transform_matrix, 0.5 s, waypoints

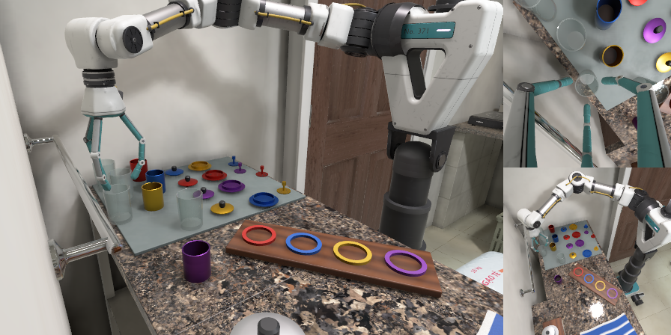R 694 -316 1025, 0 0 -100, -42 91 0, 68, tips 0 -40 199, 35 20 199, -35 20 199. Base. Camera 840 416 1310, -55 -76 -35, -81 58 1
matrix: -0.906 -0.422 -0.003 0.694 -0.422 0.906 0.001 -0.316 0.002 0.002 -1.000 1.025; gripper: 0.068; thumb: 0.000 -0.040 0.199; index: 0.035 0.020 0.199; middle: -0.035 0.020 0.199
base: 0.000 0.000 0.000

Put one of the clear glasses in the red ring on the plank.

matrix: -0.906 -0.422 0.000 0.694 -0.422 0.906 -0.009 -0.317 0.004 -0.008 -1.000 0.988; gripper: 0.067
